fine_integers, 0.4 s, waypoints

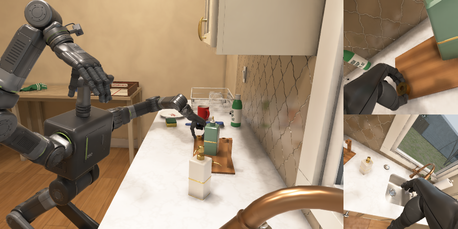R 373 -339 399, 0 0 -100, 100 0 0, 96, tips 15 -12 123, 21 106 124, 4 106 125, -13 107 122, -28 104 102. L 504 383 29, 3 2 -100, -89 -45 -3, 27, tips 15 -26 124, 24 -67 125, 6 -67 125, -9 -40 62, -21 -40 56. Base. Camera 812 -887 546, -33 90 -29, 94 35 0
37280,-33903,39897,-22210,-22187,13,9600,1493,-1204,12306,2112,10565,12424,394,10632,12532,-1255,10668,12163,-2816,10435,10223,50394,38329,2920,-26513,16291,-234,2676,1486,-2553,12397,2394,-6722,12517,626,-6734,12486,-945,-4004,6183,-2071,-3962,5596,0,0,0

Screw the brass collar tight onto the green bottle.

37280,-33898,39899,-22210,-22188,-7,9600,1492,-1200,12307,2112,10562,12425,393,10631,12533,-1256,10666,12164,-2816,10434,10224,50384,38318,3306,-26514,16292,-233,1206,1682,-4145,12000,2271,-5863,12323,610,-6029,12215,-1037,-4087,5692,-2112,-4072,5230,-2,9,-1
